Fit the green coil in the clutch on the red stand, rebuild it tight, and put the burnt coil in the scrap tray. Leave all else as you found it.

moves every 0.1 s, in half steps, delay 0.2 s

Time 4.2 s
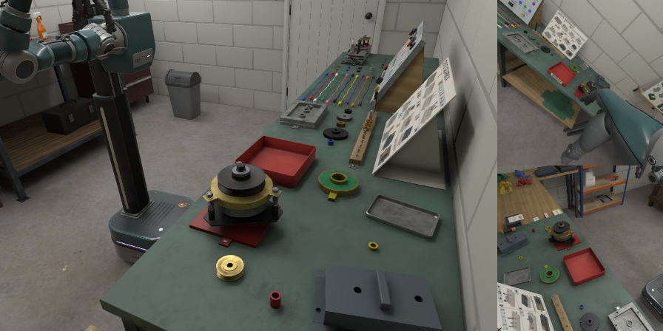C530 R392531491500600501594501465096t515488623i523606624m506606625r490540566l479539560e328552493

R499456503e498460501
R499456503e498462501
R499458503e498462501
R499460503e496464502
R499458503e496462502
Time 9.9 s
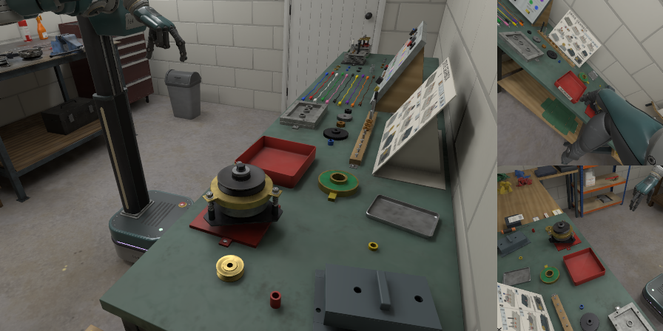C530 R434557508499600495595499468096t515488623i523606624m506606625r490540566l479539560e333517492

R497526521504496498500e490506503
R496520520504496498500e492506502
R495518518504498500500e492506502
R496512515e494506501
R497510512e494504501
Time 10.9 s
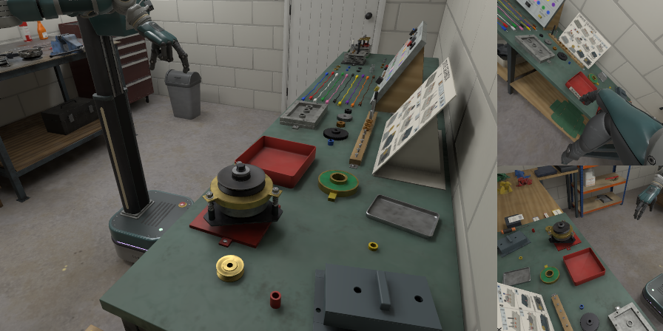C530 R433566515500600500596500473096t515488623i523606624m506606625r490540566l479539560e332518492

Re494504501
hold
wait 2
B504497500
B511493499
B519487498
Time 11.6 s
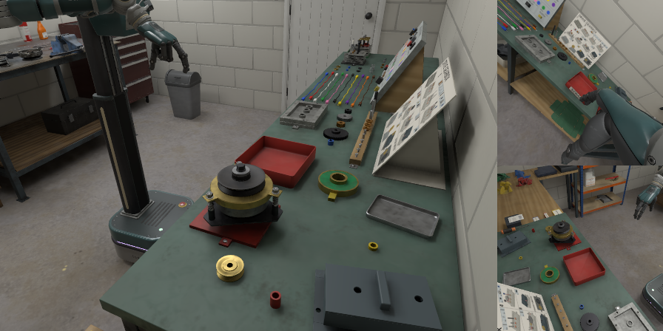C530 R433566515500600500596500473096t515488623i523606624m506606625r490540566l479539560e332519492

B527481497
B534476497
B541472496
B546468495
B551465494
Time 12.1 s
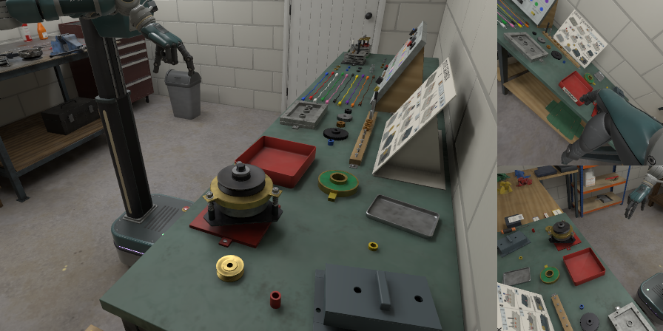C530 R440566502500600500596500472096t515488623i523606624m506606625r490540566l479539560e337519483

B555462494
B558460494
B561458494
B562457494
B563457494
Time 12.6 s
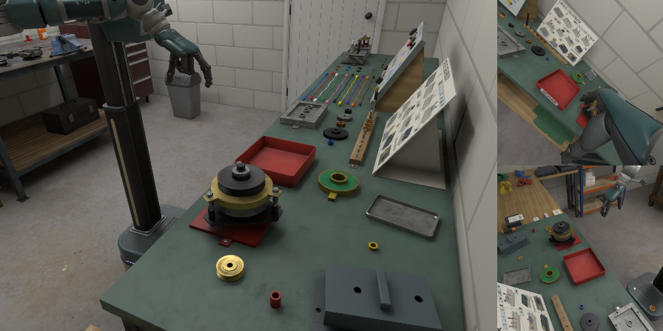C530 R456566474500600500595500470096t515488623i523606624m506606625r490540566l479539560e353519457

B561457494
B560458494
B557460494
R497498504 B554463494
B549466495
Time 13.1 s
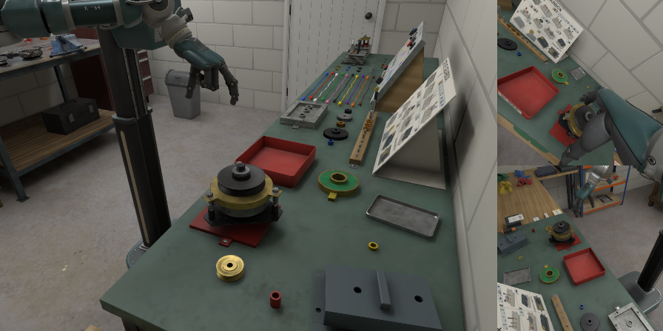C530 R475566441500600500595500468096t515488623i523606624m506606625r490540566l479539560e371519426

B544469495
B539473496
B532478496
B525483498
B517489498
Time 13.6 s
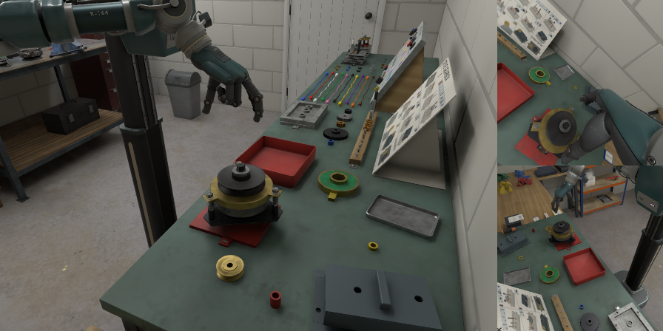C530 R487566416500600500594500466096t515488623i523606624m506606625r490540566l479539560e384519402

B509494499
hold
hold
hold
hold
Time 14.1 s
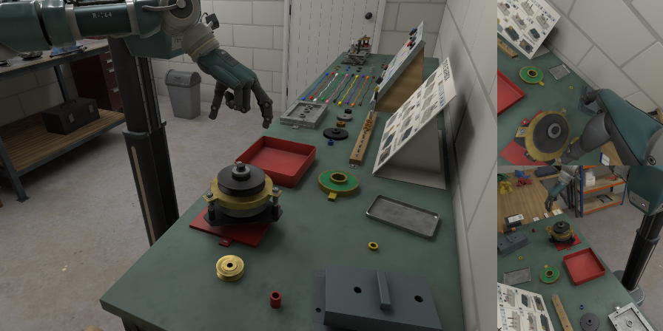C530 R491566409500600500594500466096t515488623i523606624m506606625r490540566l479539560e388519394

hold
hold
hold
hold
R499506503500518500500t500503501i500494501m500497500
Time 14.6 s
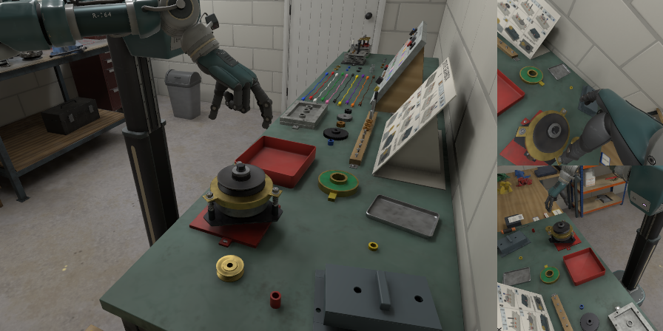C530 R491566409500600500594500466096t515488623i523606624m506606625r490540566l479539560e388519394

R501518502500540500500t500508501i500489501m500492500
R502532504500566500500t500512501i501486501m500488500
R502540504500584500500t500512500i501488500m500488500e582446480
R504542505500594500500t500511500i500489500m500488500e617404480
R504538498498594501500t500512500i500489500m500488500e640384494
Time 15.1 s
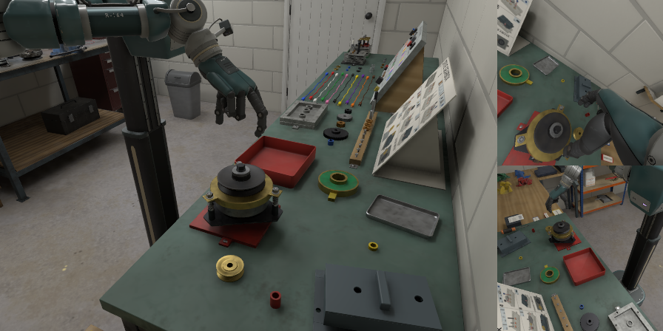C530 R491571409500600500579500438082t515498624i524592626m506596625r490540566l479539560e393516392

R502534499498580501500t500514500i500488500m500488500e629402508
R499524503500560500500t500512500i500488500m500488500e599430516
R496512502500534500500t500511500i500488500m500488500e553462512
Rt500510500i500494500m500488500
Rt500509500i500495500m500495500
